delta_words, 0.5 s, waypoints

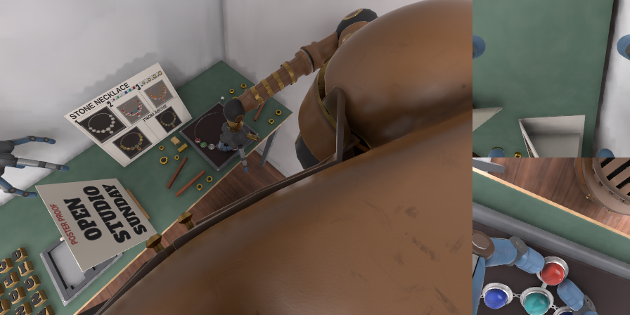R -4 785 398, 0 100 0, -92 0 -39, 29, tips 0 -24 163, 134 0 167, 0 24 163, -135 0 166. L -759 644 239, 15 98 14, -99 13 10, 190, tips 0 105 179, 105 0 179, 0 -105 179, -105 0 179. Base. Camera 812, 0 92 40, 100 0 0

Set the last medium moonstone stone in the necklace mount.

R left 4 up 46 away 24 cw 7 close 3t500501500i512500491m500499500r489500491 L right 0 close 1t500500500i500500501m500500501r500500501 B500500500
